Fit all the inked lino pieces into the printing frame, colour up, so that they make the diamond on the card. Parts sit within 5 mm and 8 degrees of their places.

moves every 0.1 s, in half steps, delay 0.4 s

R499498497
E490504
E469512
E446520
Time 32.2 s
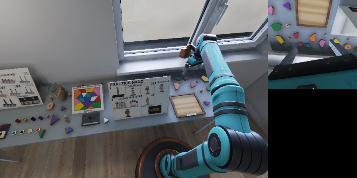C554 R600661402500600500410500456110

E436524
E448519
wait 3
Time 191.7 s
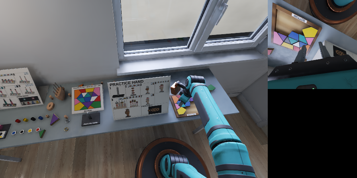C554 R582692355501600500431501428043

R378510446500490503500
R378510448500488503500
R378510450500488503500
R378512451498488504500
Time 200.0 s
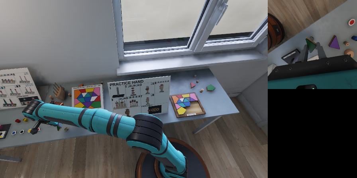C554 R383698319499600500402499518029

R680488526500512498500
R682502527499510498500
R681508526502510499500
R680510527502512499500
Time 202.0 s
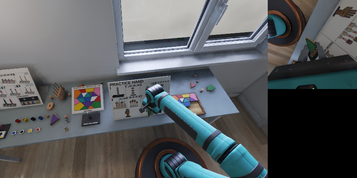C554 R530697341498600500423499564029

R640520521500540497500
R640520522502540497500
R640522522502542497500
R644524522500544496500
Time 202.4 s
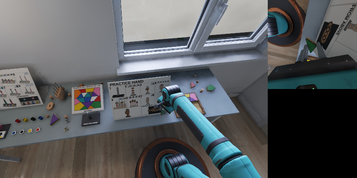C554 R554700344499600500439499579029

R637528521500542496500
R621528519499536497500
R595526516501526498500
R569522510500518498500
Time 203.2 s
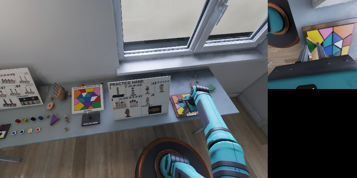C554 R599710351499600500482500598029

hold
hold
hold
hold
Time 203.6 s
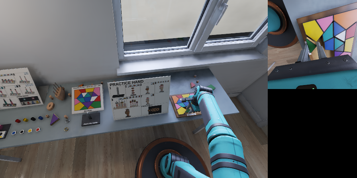C554 R603712352500600500486500599029

R498500500
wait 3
R503502496
R503506496
R501512496
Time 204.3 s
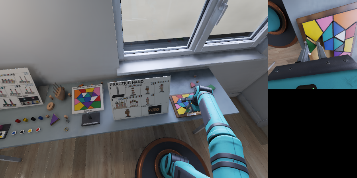C554 R603712352500600500486500599029

R500514498
R500516498
R500516498
R498514498
hold
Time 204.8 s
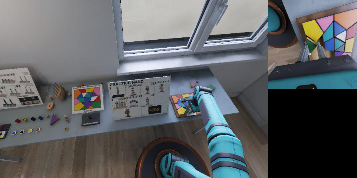C554 R603713352500600500486500599029

R498504500
hold
hold
hold
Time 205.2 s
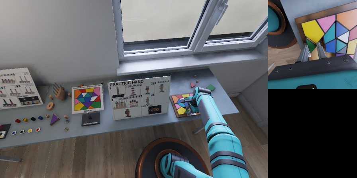C554 R603716352500600500486500599029

hold
R500498498500500500509
hold
R500496498
R500488498
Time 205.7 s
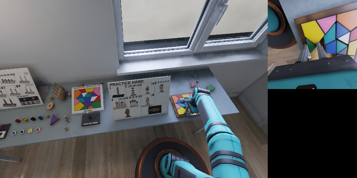C554 R602717352500600500486500599029

R500482498
R500482498
hold
hold
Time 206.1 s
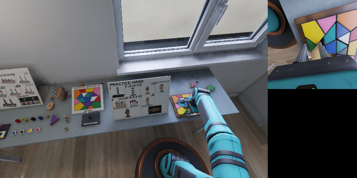C554 R602717352500600500486500599038

hold
R485478504500492500500
R466454511500484500513
R444424522500474500500
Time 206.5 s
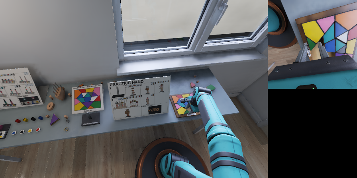C554 R602714352500600500486500599038

R428406528500468500500
R415388532500462500500
R406378534500458500500
R401370537499456502500
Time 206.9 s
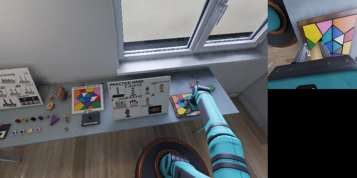C554 R598708353501600500478500598051

R401368538501456503500
R399368538501456503500
R395370540501456503500
R390378541499456502500
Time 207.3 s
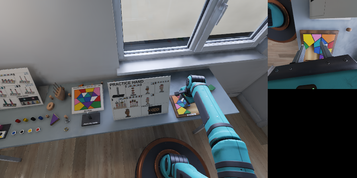C554 R585692358502600500459501591051

R385386544499454502500
R377400545499454502500
R372414548500452503500
R364442552500452503500
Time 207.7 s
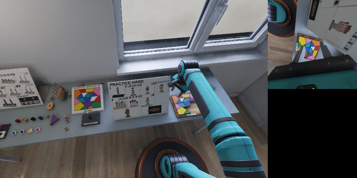C554 R568670365501600501437500578051

R358468555500452503500
R350488557498452501500
R346496558499452503500
R346500558499454503500
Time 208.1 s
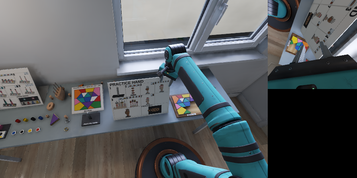C554 R547654373501600501419501558051

R349506558501456502500
R354530555501460502500
R361560553500464502500
R371592549500468502500
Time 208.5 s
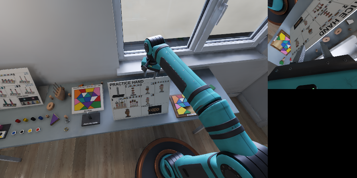C554 R522651383501600500406501533051

R377612547500470502500
R383624544500472502500
R386628545500474502500
R390632544500474502500
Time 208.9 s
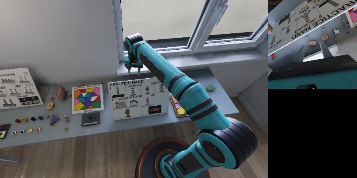C554 R498657392501600500401501511051

R394636542500476502500
R403636537500478502500
R412632532502480502500
R427616528502484502500
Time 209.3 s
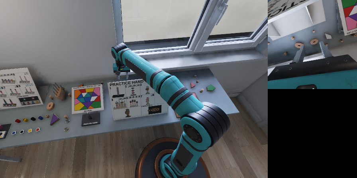C554 R476680401501600500400501492051

R441596524502488502500
R458572518500492502500
R471548512500494502500
R484526507
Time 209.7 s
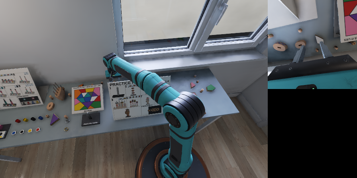C554 R460703407501600500402501480051

hold
hold
hold
hold
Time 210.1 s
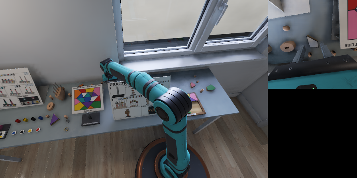C554 R454713409500600500403500476051

hold
R504496499
hold
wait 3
R502510499
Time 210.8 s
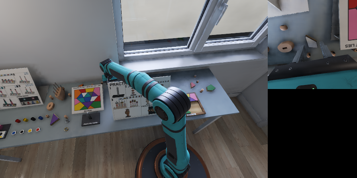C554 R454713410500600500403500476051

R502522499
R502530499
R502526499
R502516500
R502508500
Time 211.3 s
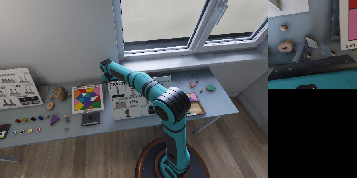C554 R454714410500600500403500476051

R502504500
hold
R500498498500500500483
hold
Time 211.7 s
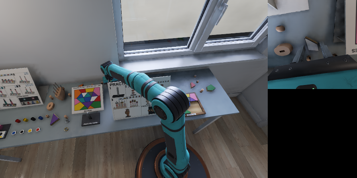C554 R454719410500600500403500476051

hold
hold
R502496499
R502488499
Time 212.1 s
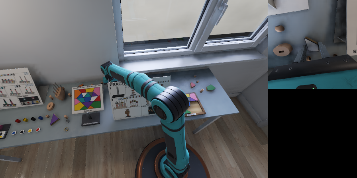C554 R454719410500600500403500476036

R502476499
R502458500
R502448500
R502456500
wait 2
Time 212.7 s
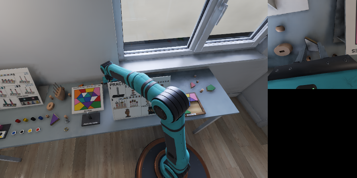C554 R454717409500600500403500476036

hold
R520476495500494500500
R540450489500488500500
R566418482500478500500
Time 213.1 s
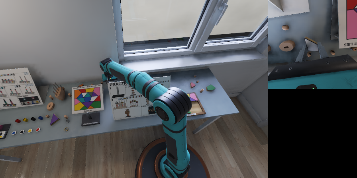C554 R454711410500600500403500476036

R583398477500472500500
R598384474500466500500
R610376472500464500500
R621376470500460500500
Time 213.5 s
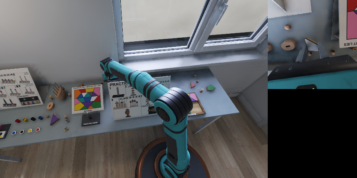C554 R457707409500600500404500472036

R626378470500460500500
R628380468501458498500
R630382467501460498500
R631384466500460497500
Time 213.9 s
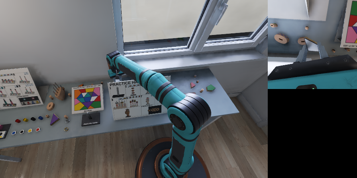C554 R474688405500600500411500454036

R632386466498460499500
R635394467499460499500
R639406466500460500500
R649430463502460499500
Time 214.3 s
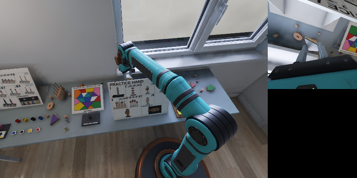C554 R495668399500600501425500434036

R657456459500458497500
R664480458499458498500
R666492460499458498500
R667498460499462498500
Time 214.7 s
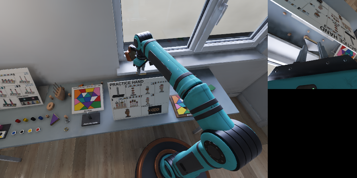C554 R515653395499600500440500420036

R667504458501462497500
R663526457499466498500
R655554460499468498500
R644586464500472498500
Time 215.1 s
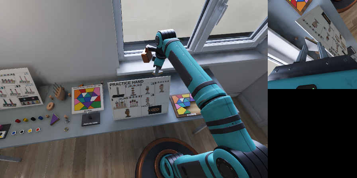C554 R542647388499600500461500408036

R632610469499474496500
R623630470499476496500
R616642471500478498500
R610650472500480498500
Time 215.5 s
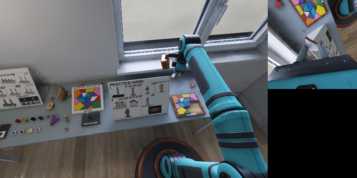C554 R572652381499600500484500401036

R607650472502482498500
R604646473500482498500
R596636476500484498500
R583618480500486498500
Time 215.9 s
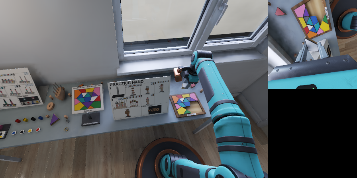C554 R590671376499600500496500400036

R567598483500488498500
R549574486500490498500
R533552490
R519530494
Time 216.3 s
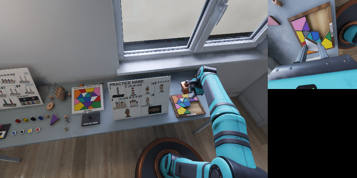C554 R610698372499600500508500400036

hold
hold
hold
hold
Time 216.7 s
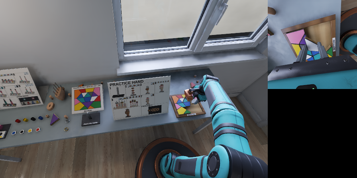C554 R617710370499600500513500401036

hold
R498498498
R496498497
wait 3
R499502496
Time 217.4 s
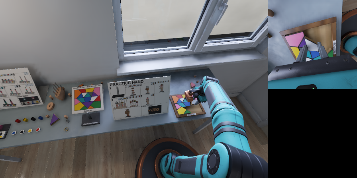C554 R618712369500600500513500401036

R499506496
R499510496
R498512498
R498516498
R498518498
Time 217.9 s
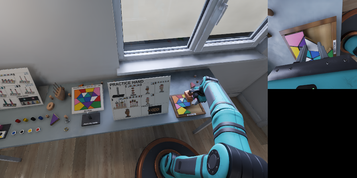C554 R618712369500600500513500401036

R498514498
R498508500
hold
hold
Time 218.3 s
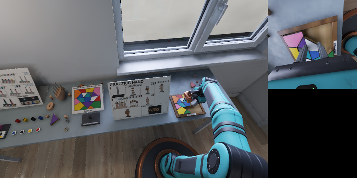C554 R618715369500600500513500401036

hold
R500498498502500500509
hold
hold
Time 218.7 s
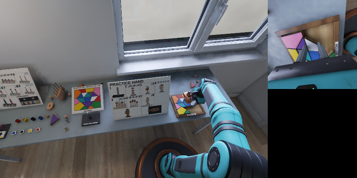C554 R618717369500600500513500401036

R498498498500500500500
R498496498
R500488498
R500482498
